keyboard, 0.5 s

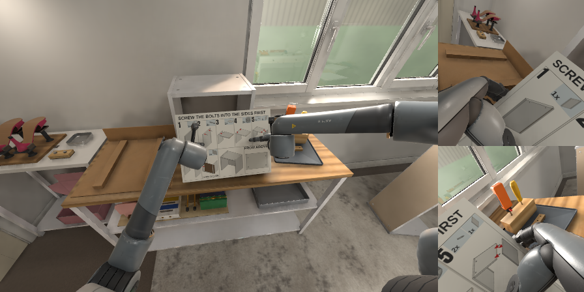R 196 422 568, -48 53 70, 87 22 44, 96, tips 17 -11 122, 28 101 125, 6 105 125, -18 105 121. L -130 423 521, 25 53 81, 96 -20 -17, 96, tips 17 12 122, 28 -99 125, 6 -105 124, -18 -105 121. Base. Head -9 39. Camera 1359, 0 63 77, 100 0 0

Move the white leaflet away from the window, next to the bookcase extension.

R> a4 f21 w10 x14 index 0 -1 0 L> a6 f20 w8 x14
